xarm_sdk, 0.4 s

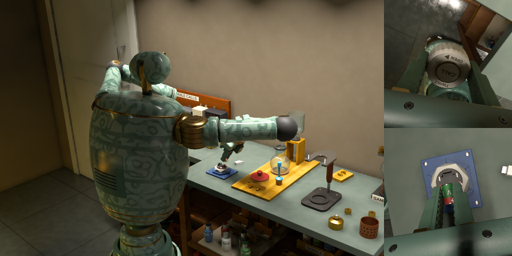R 416 -133 82, 3 50 -86, 100 -6 0, 14. L 392 168 126, 0 0 -100, 15 -99 -1, 52. Base. Camera -1014 -1180 929, 71 61 -37, 64 -77 -5
right.set_servo_cartesian([416.3, -133.5, 82.4, -179.8, -30.2, 86.2])
right.set_gripper_position(110)
left.set_servo_cartesian([392.2, 167.6, 125.9, -179.7, 0.2, 8.5])
left.set_gripper_position(404)
base.move(0.0, 0.0, 0.0)

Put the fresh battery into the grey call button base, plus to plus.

right.set_servo_cartesian([417.9, -114.2, 70.2, -179.8, -30.2, 85.7])
right.set_gripper_position(2)
left.set_servo_cartesian([392.3, 167.7, 125.9, -179.7, 0.2, 8.5])
left.set_gripper_position(327)
